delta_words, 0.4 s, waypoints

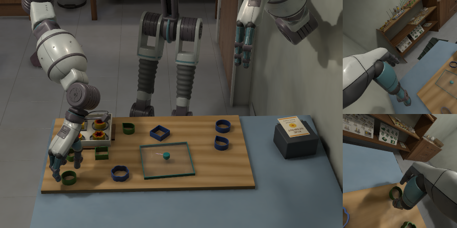R -327 1236 1407, 0 100 0, -64 0 -77, 39, tips 21 17 154, 21 99 155, 8 54 93. L 219 798 1440, 0 100 0, 27 0 96, 119, tips 21 13 152, 30 -130 154, 6 -130 154. Base. Camera 2077, 1 58 81, 100 -1 0

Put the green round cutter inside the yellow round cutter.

R left 1 down 17 away 1 tipaway 0 open 1t500501500i500500500m500500499 L right 0 B500500500
